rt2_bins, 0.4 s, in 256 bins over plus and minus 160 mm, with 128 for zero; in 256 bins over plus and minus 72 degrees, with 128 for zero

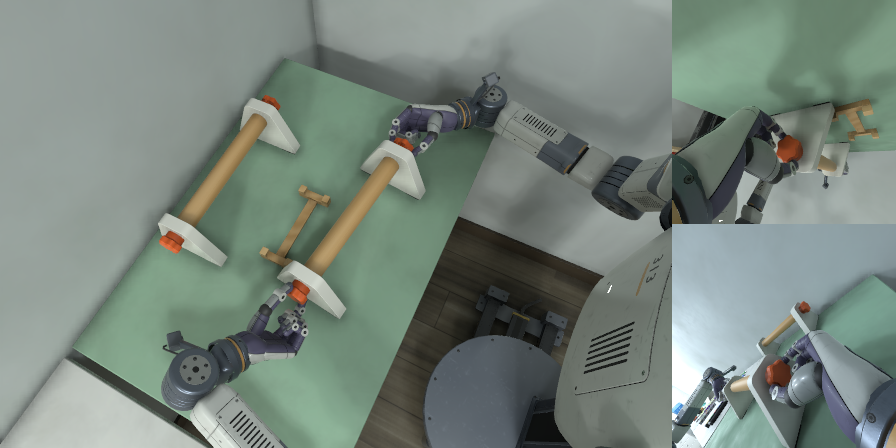R 501 -282 887, 5 100 0, 99 -5 10, 22, tips 15 20 124, 15 71 125, 7 43 74, -10 40 65, -21 39 59. L 536 98 888, -6 -100 0, 43 -3 90, 22, tips 15 -20 124, 15 -72 126, 7 -44 74, -10 -40 66, -21 -39 59. Base. Camera 330 239 1653, 25 -35 -90, -88 -48 -5

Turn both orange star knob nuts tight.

0 128 128 128 132 198 129 240 129 137 126 129 119 126 128 128 125 128 128 126 129 128 126 129 128 128 121 48 131 240 128 119 126 129 136 125 128 128 125 128 128 125 129 128 126 128 128 128
